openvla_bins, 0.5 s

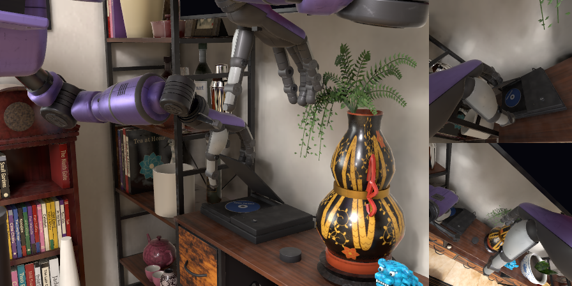R 119 -105 1180, 1 98 21, 84 -12 53, 168, tips 26 -18 216, 37 182 218, 7 183 219, -22 184 213, -49 181 180. L 49 81 1550, 10 88 46, -65 41 -65, 129, tips 27 -4 218, 42 -159 219, 11 -160 219, -18 -71 116, -37 -68 105. Camera 594, -1 -98 -21

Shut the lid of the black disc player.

128 128 128 128 128 128 255 128 128 128 128 128 128 128 128 128 128 128 128 128 128 128 91 197 117 109 119 162 196 128 128 128 128 128 128 128 128 128 128 128 128 128 128 128
